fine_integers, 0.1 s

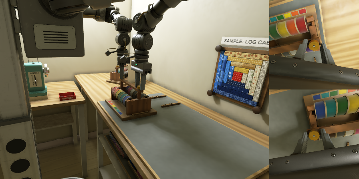R 403 -130 974, 0 0 -100, 2 100 0, 36. L 418 89 975, 0 0 -100, 51 86 0, 36. Base. Camera -30 -771 1206, 51 81 -31, 85 -52 4
40263,-12971,97369,376,31394,64,3598,41790,8891,97479,8220,30295,-17,3610,0,0,0

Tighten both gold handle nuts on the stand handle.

40205,-13035,97354,406,31398,61,1698,41744,8967,97463,8221,30297,-18,1710,1,0,2
